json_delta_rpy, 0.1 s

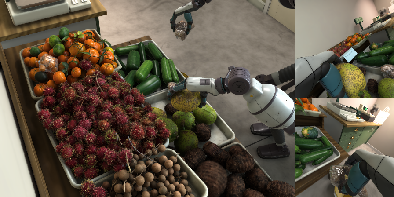R 686 -131 858, 0 21 -98, 81 -57 -12, 56, tips 22 23 153, 30 98 154, 6 103 154. L 722 458 913, 39 -11 -92, -91 8 -40, 119, tips 21 19 148, 30 -123 155, 6 -120 156. Camera 879 1420 1907, 0 -70 -72, -100 0 0

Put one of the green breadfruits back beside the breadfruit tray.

{"right": {"position": {"x": -2.3, "y": -20.8, "z": -11.9}, "rotation": {"roll": 0.0, "pitch": 0.8, "yaw": 0.5}, "grip": 0.35}, "left": {"position": {"x": 0.1, "y": -0.1, "z": 0.0}, "grip": 0.88}}
